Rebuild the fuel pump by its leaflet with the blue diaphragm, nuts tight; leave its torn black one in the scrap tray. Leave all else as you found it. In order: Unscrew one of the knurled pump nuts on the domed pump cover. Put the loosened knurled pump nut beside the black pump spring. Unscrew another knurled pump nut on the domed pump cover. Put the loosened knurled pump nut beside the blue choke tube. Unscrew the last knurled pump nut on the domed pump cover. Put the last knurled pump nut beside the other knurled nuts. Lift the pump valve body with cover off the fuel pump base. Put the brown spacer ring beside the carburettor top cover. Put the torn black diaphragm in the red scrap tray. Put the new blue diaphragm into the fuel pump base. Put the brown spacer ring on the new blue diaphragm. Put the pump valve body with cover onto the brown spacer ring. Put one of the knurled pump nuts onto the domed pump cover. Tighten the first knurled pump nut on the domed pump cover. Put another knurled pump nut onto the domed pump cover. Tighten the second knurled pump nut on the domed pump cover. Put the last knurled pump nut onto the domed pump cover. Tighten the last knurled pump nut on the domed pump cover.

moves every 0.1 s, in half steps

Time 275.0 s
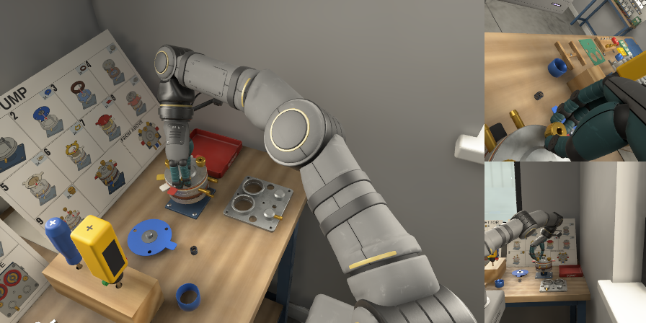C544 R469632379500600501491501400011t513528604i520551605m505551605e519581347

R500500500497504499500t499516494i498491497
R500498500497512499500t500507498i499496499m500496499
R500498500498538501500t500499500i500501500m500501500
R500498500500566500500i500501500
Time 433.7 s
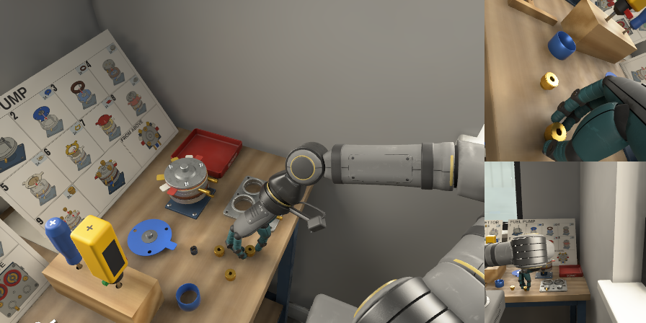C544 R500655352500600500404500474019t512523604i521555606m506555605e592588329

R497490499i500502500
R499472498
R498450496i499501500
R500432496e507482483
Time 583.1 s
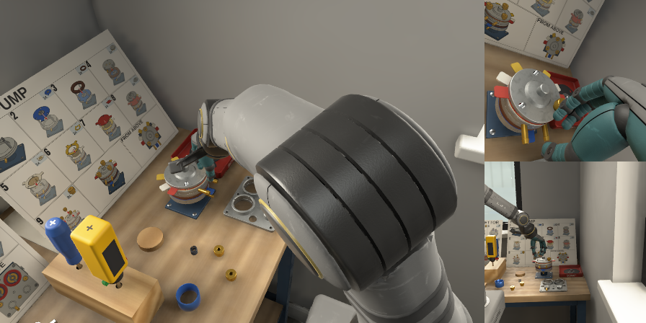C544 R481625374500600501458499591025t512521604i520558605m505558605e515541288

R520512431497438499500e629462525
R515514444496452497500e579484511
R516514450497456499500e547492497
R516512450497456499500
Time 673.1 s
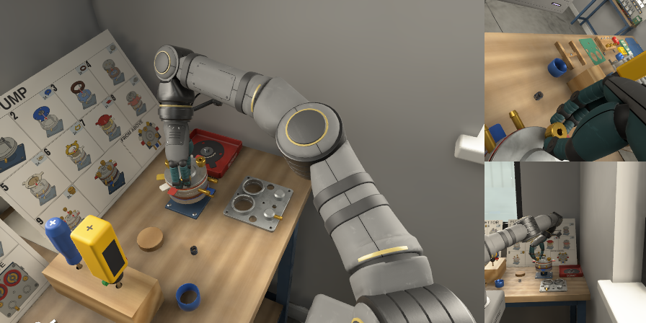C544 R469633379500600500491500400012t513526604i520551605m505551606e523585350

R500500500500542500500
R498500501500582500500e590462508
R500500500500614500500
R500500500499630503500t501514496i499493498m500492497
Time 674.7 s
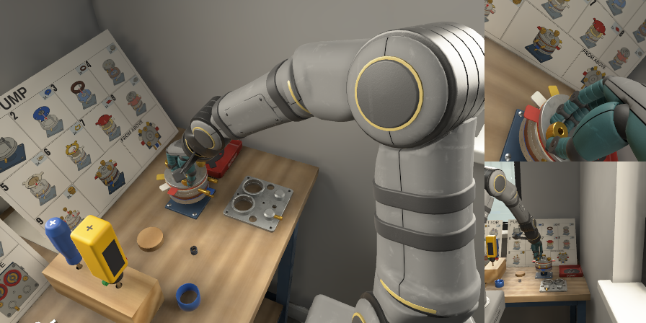C544 R469633379500600499435501576011t511527604i520550605m505551606e534541316

R498498501502560499500
R498498501502578499500m499490496e481506507
R499498503502602499500e479518530
R497498504502622499500e477534558
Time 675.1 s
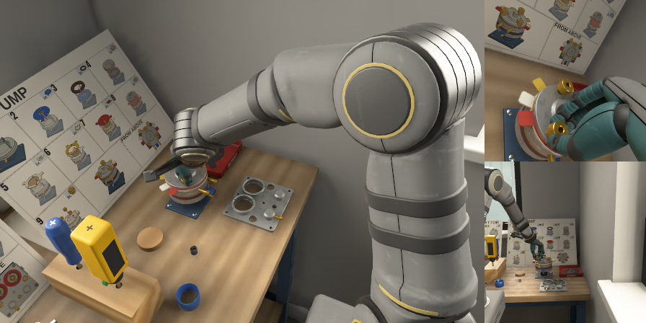C544 R469633378500600498471502596006t512531604i520550605m504549605e531542316

R497498504504632498500i498491497e472554584
R497498504502634499500e466576600
R499498503502634499500t502516494i498491497e459592604
R499498503502636499500e449604593
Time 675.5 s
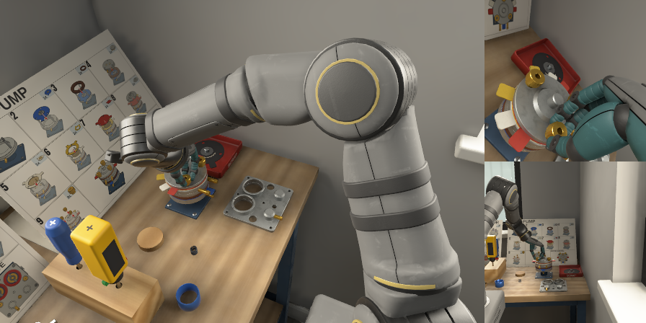C544 R469633379499600499543501591009t511528604i520550605m504549605e527552330

R499498503500636500500
R500500500499636498500
R500498500499636498500
R500500500499636498500
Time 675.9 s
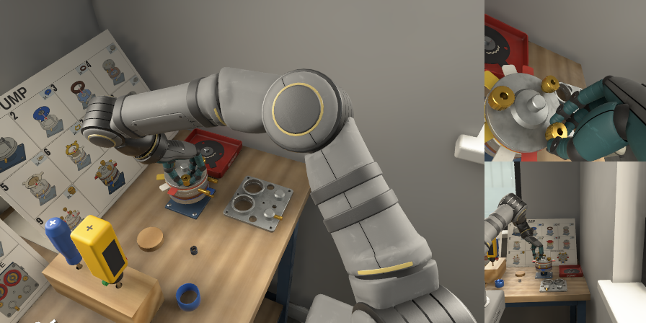C544 R469633379499600500593501537010t510527604i520550605m504550606e516566339

R500500500499632498500
R500498500499602498500t506518494e450564502
hold
hold
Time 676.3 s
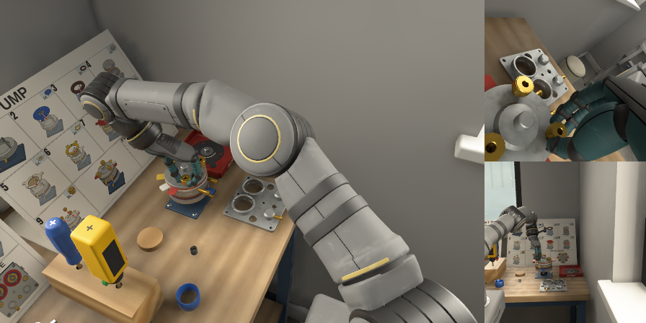C544 R469633379500600501597500477010t511528604i520550606m504550606e508577340

hold
hold
hold
R500498500498498501500t502511497i499494498m501494498
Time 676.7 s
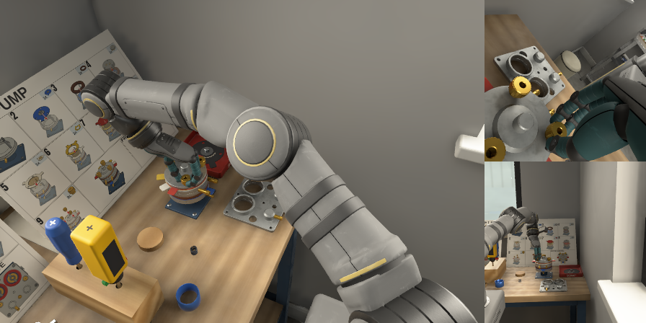C544 R469633379500600500597500474010t511527604i520551606m504550606e507578340

R501498502498490501500t500502500i500499500m500499500
R501498502500464500500t500499500i500501500m500501500
R501498502500434500500t500499500i499502500m499501500
R501500502502400499500t500498499m500502499
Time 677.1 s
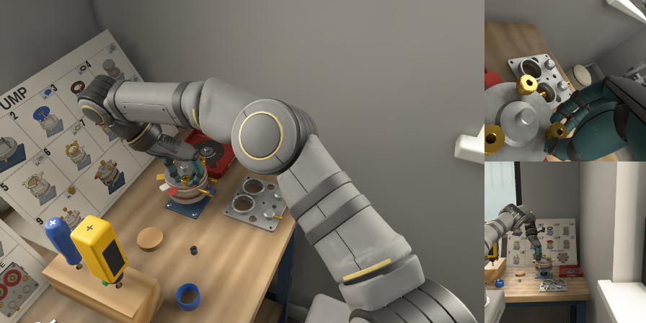C544 R469633379500600500600500496015t511525605i520553606m504552606e509575339

R502500499500376500500t500498499i500502499m500502499
R502500499499360498500t500496499i500504499m501505499e578422487
R502498499501354497500t501497500
R499498498501352497500i500502500
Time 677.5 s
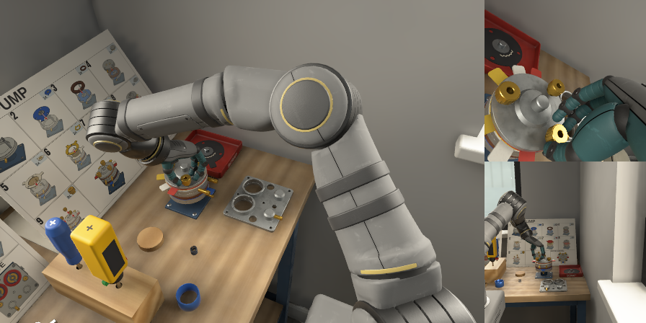C544 R469633379500600500575500566022t512522604i520556605m504557605e520563338

R499498498502350499500t501500501m501500500
R501500497499350498500
R501502497499350498500
R501502497499352498500
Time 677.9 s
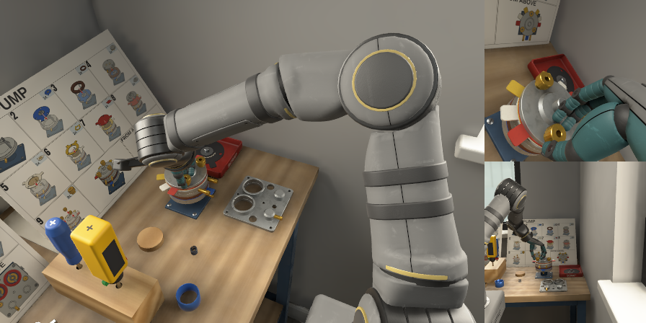C544 R469633379501600500501500600022t512522605i520556605m505556605e537552333

R501502497497352499500e606492489
R501502497498356501500
R497502499498360501500m501503501
R497500504499364503500m501504501
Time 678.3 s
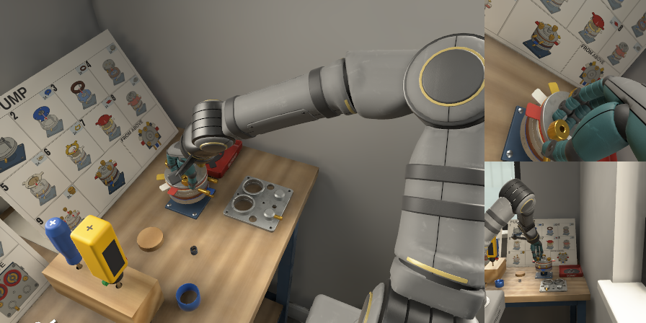C544 R469633378502600500429502570021t512522605i520556605m505556605e553554333

R498498505499368503500
R501496506499366503500m500501500
R500500504496360502500m500499500e509636565
R499502503496354502500m500499500e456590552
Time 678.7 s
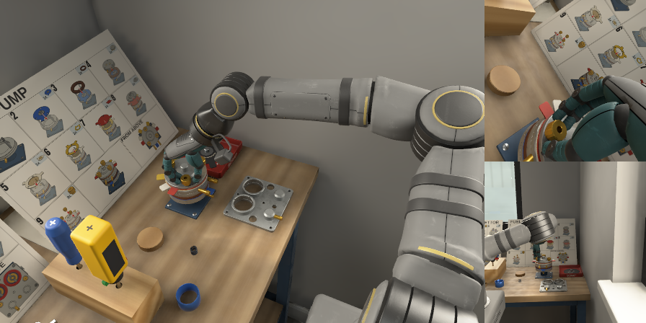C544 R469633379502600501400502503022t512522605i520556605m506556605e565577345

R497502499496350502500e411540540
R496500497496348502500e377512530
R496498497496348502500e352502520
R496496500498348501500e333506507
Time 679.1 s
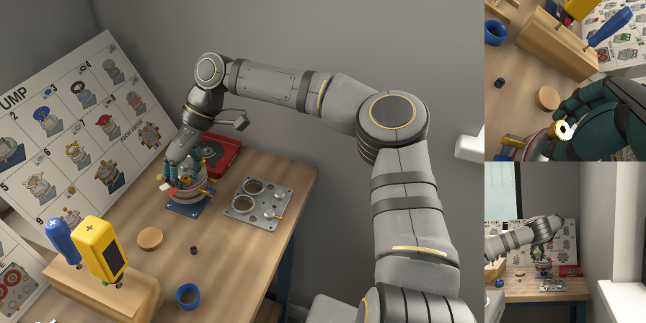C544 R469634379501600500431501427022t512522605i520556605m506556605e549582351

R496494500498350501500e320512489
R496494497500374500500
R496494495500420500500
R498494496499462498500
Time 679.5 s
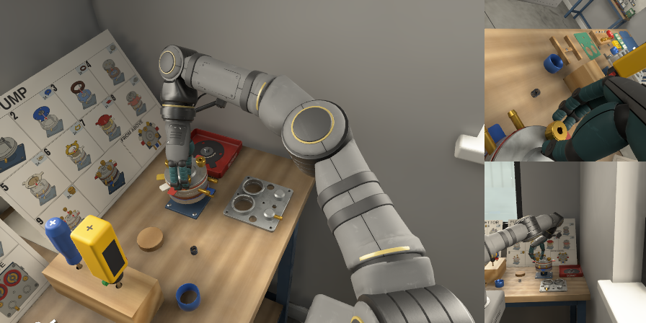C544 R469633379499600500488500401021t513522605i520556605m506556605e525585350

hold
R500498500501496497500
hold
hold
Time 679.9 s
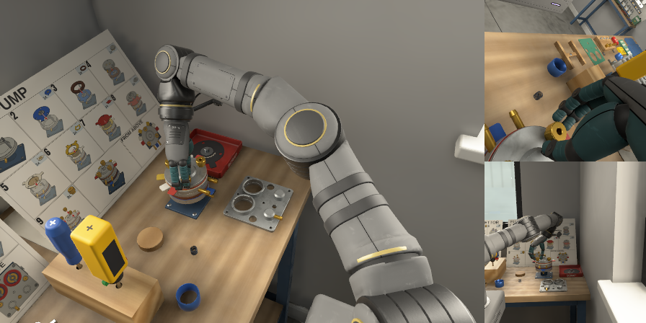C544 R469633379500600500491500400021t513522605i520556605m506556605e522585349

Rt500504500i500498500m500497500
Rt500506500i500496500m500495500
Rt500506500i500496500m500494500
Rt500502499i500495500m500494499
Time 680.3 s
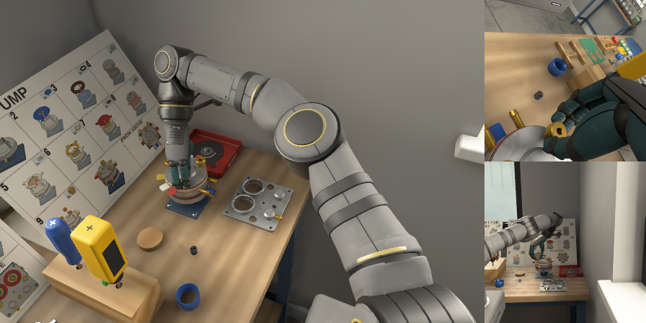C544 R469633379500600500491500400014t513526605i520552605m506552606e522585349

Rt500501499i500495500m500499499
Rt500506499i499499500m499497499
Rt501514497i499497499m499495498
Rt501517495i499496498m499493497
R500500500500506500500t501515495i499495498
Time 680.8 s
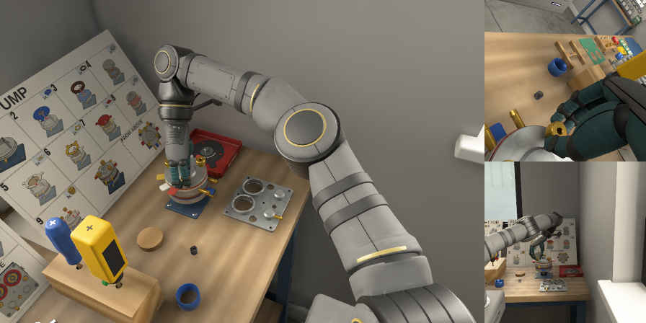C544 R469633379500600500491500400012t513527605i520552605m505551605e522585349

R500500500500542500500i499494498m500492497
R500500500500582500500
R502498499501614502500
R502498499499630503500t501515495i498493498e634430489
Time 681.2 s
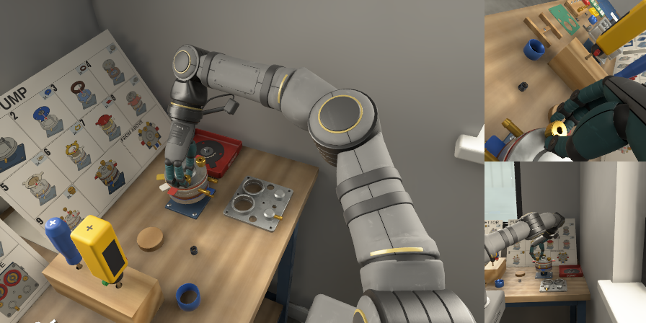C544 R469633379501600501450501413011t513528605i521552605m505551606e533581351

R502500499499634503500t502517494m499491496
R500500500499636503500t502519493i498492497m499490496
R499500498499636503500i499491497
R499500498499636503500
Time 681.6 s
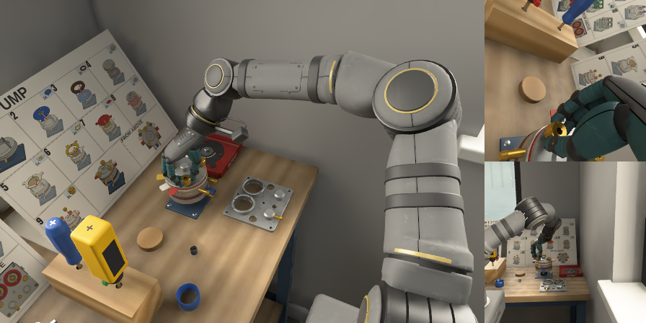C544 R469633379501600501404501471011t513527605i520551605m505551606e551568345

R500500500499636503500
R497502499501634502500
R498502501501624502500
R500500500501614502500
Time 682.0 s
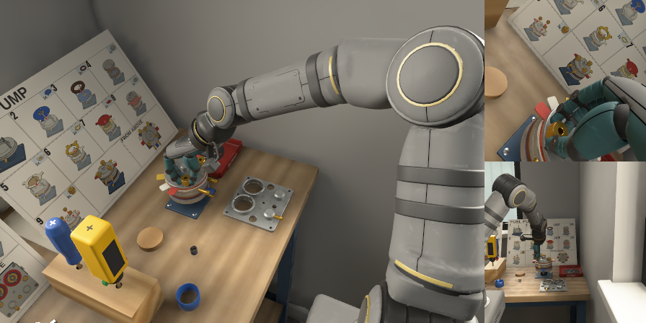C544 R469633379501600500409501542011t512528605i521551605m505551606e548549329

R499498503501602502500e397438396
R498494501501586502500
R498496501501572502500
R498496501501562502500
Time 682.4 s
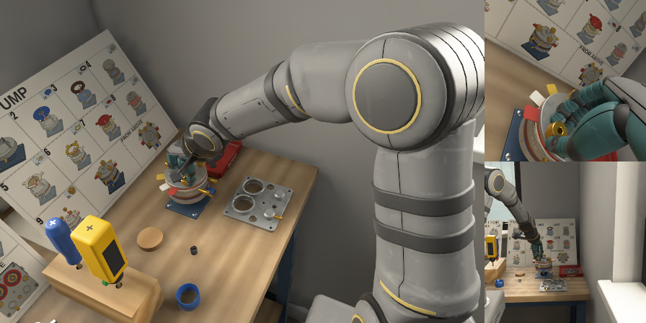C544 R469633378500600499439501579007t512530604i521550605m505550605e534542316

R498498501503560501500
R496498502502578499500i498492497e481504507
R497498504502600499500e479516530
R495498504502620499500t503516494e475534559
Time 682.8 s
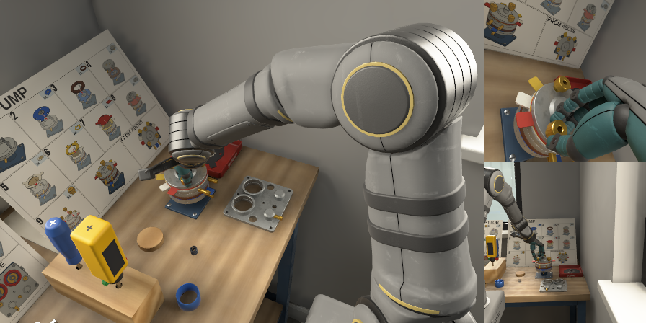C544 R469633378500600498479502598009t512529604i521552605m504550606e531542316

R495498504504630498500i497490496e471554583
R497496504504634498500e466576600
R497496504502636499500e459594604
R499496503502636499500e449604593
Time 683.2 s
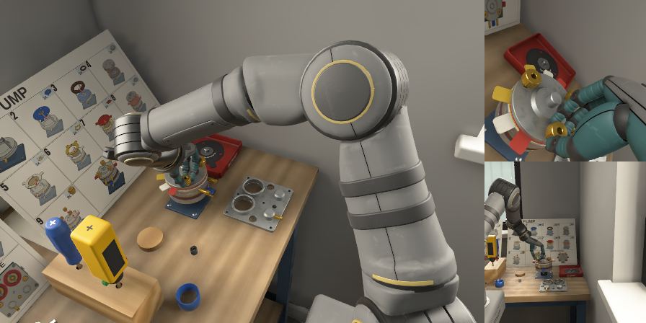C544 R469633379499600500551501586010t511528605i520551605m504550606e527551329

R499498503500636500500
R501498502499636498500
R501498502499636498500t505519493i498492497
R501498502499636498500
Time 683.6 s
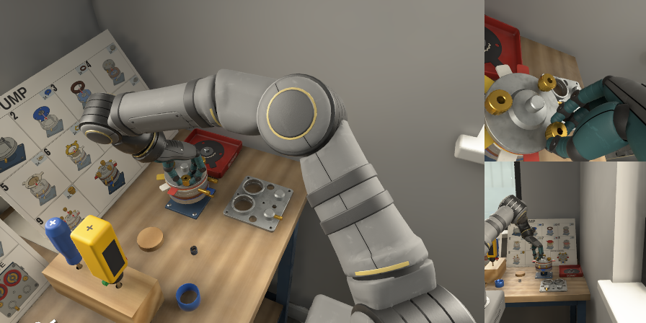C544 R469633379499600500596501528010t511528605i520551605m504550606e517566339

R501498502499634498500
R501498502499602498500e448564503
hold
R503496501499524498500
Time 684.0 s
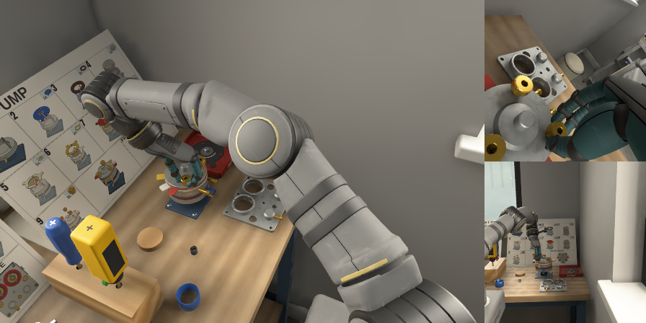C544 R469633379499600500597501476010t512528604i520551605m504550606e508577340

hold
hold
hold
R503496501499496498500t502511496i499494498m500494497
R503498501499488498500t500502500i500499500m500499500
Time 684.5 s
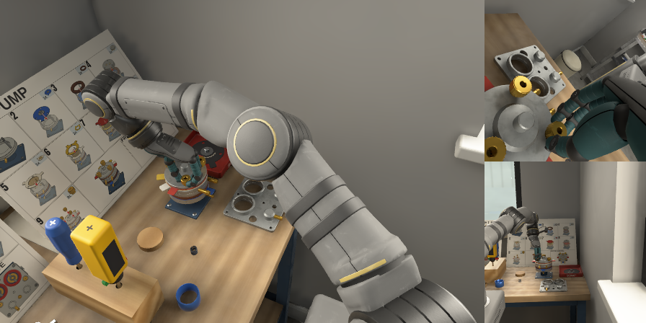C544 R469633379500600500597500475011t512528605i520551605m504550606e508578340

R503498501499464498500t500499500i500501500m500501500
R501498502500436500500t500499500i500502500m500502500
R500498500500402500500t500499500i500503500m500502500
R500498500500376500500t500499500i500503500m500503500
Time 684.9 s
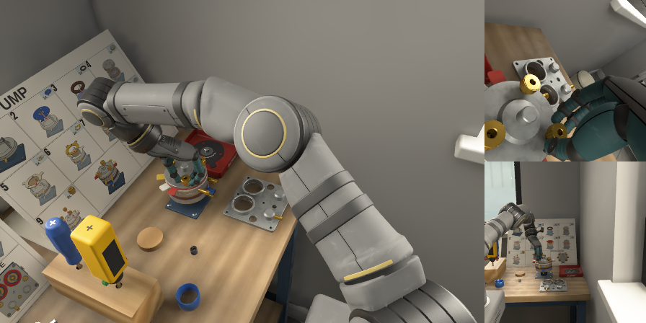C544 R469633379500600500600500503016t512525605i520553605m504553606e511572339

R502498499499360498500t500497500i500503500m500504500e579420489
R502498499501352497500t500497499i500501500
R501498497501350497500i500499500m500501500
R501500497502350499500
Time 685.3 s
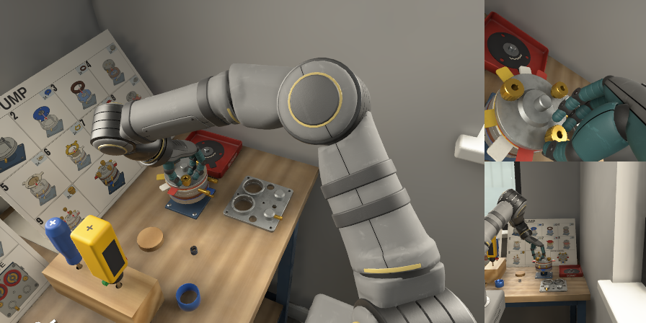C544 R469633379500600500567500574021t512522604i520555605m504556606e524559337

R501500497499352498500
R501502497499352498500i500501500m500501499
R501502497499350498500i500501500
R501502497500352500500t501501500m501500499e607494487
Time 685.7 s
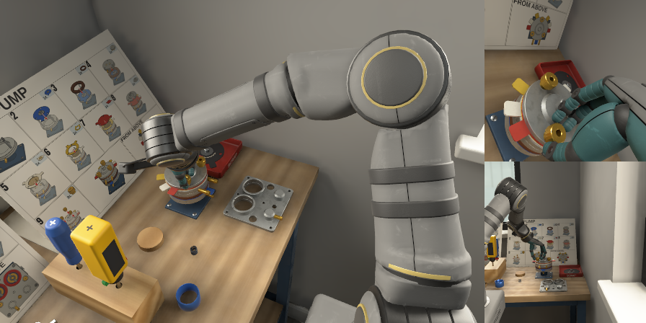C544 R469633379501600500491500600022t512522604i520555605m504556605e541551332

R501500497498354501500m501500500
R497500499498360501500
R495500504499364503500
R497498508499368503500m501502501
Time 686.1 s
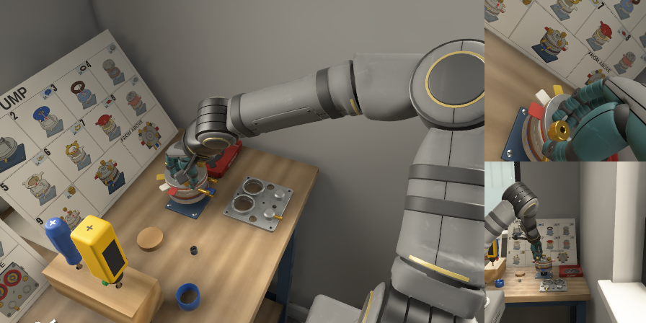C544 R469633378502600500422502563021t513522604i520556605m505556605e558559336

R501498506497366504500
R502500504496362502500e507636565
R501502502496354502500m500500499e456588552
R497502499496350502500i500501500m500499499e410534539
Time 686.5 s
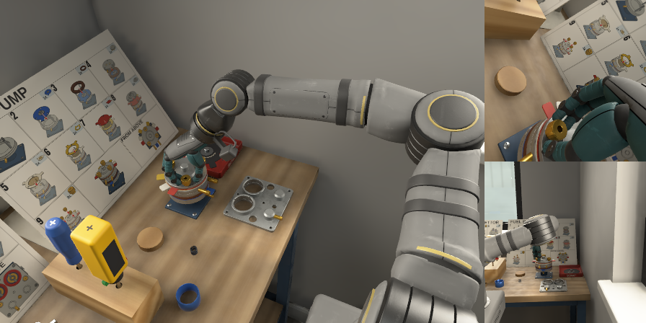C544 R469633379502600501400502492021t513522604i520556605m506557605e563581347

R495500498496348502500m500499500e375510531
R495496498499348503500e350500520
R496494500499348503500e333506507
R497494499498350501500e320512490
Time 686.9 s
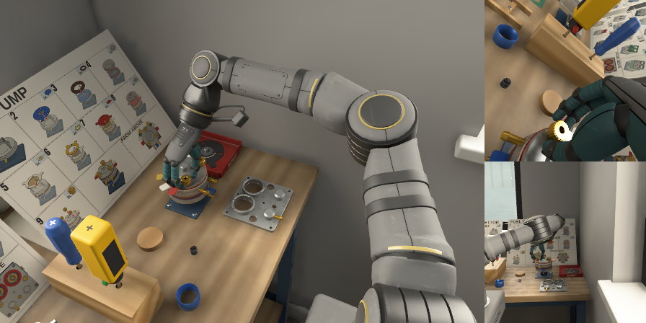C544 R469634379500600500439500420021t513522604i520557605m506556605e542583352

R496494497500376500500
R498494496499420498500
hold
R502498499501486497500
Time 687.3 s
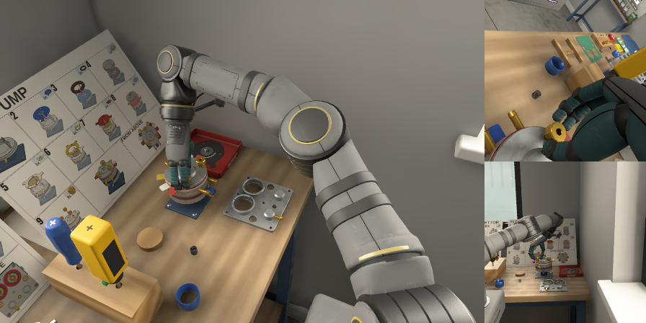C544 R469633379499600499489499401021t513522604i520557605m506556605e523585350

hold
hold
hold
Rt500502500i500498500m500497500
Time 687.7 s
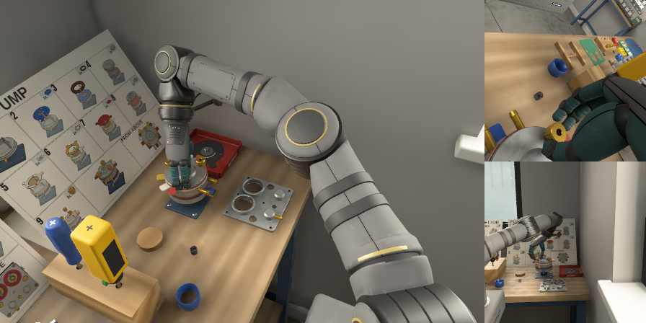C544 R469633379500600500492500400021t513522604i520557605m506556605e523585350

Rt500504500i500496500m500495500
Rm500495500
Rt500504500i499496500m500495500
Rt500499500i499496500m500500499
Ri500496500m500500499
